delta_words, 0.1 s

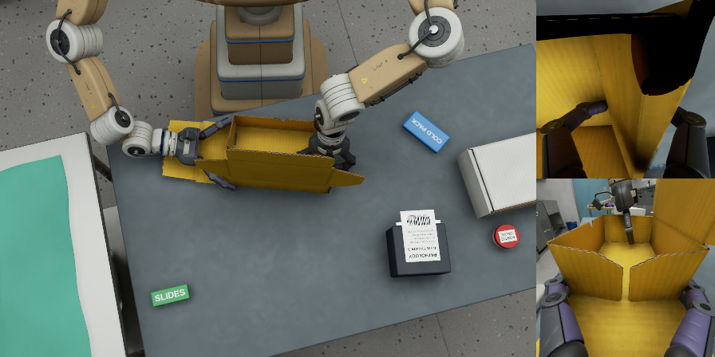R -75 1258 374, 97 23 -7, -7 1 -100, 126, tips 0 -86 139, 0 87 138. L 137 1277 339, 0 97 -26, 100 -2 -8, 41, tips 0 27 130, 0 -31 130. Base. Camera 1280, 0 97 24, 100 0 0

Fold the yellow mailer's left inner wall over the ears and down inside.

R right 0t500501500i500500501 L down 1 tipaway 0 close 5t500496500i500499501 B500500500
